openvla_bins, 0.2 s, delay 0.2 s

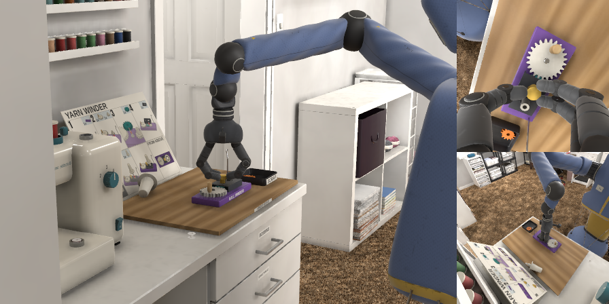R -15 78 2142, 0 97 24, -100 -3 8, 14, tips 0 -20 158, 15 15 158, -15 17 159. Camera 1426, 0 -97 -23

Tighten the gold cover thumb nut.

128 125 127 128 81 116 32 128 125 128 128 131 128 128 131 128
